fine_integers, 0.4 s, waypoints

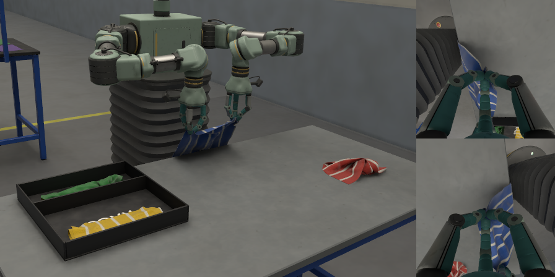R 428 -121 128, -4 0 -100, -71 71 3, 2, tips 0 -8 147, 7 6 146, -9 5 147. L 430 67 145, -4 0 -100, 88 47 -4, 1, tips 0 7 146, 7 -6 146, -7 -5 147. Base. Camera 1700 -983 655, -76 56 -34, 58 81 4
42797,-12087,12839,11900,-28678,-239,184,0,-756,14651,724,583,14558,-855,502,14658,42995,6741,14483,-15971,-26666,381,101,0,722,14592,727,-648,14622,-657,-549,14684,0,0,0

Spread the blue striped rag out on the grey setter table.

46370,-12019,10805,12065,-28232,-475,2987,0,1841,12889,-2086,-1210,12117,2270,-1353,11986,46880,6824,12256,-15501,-26540,665,3004,0,-1727,12952,-2106,1229,12066,2393,1342,12000,-58,0,-1
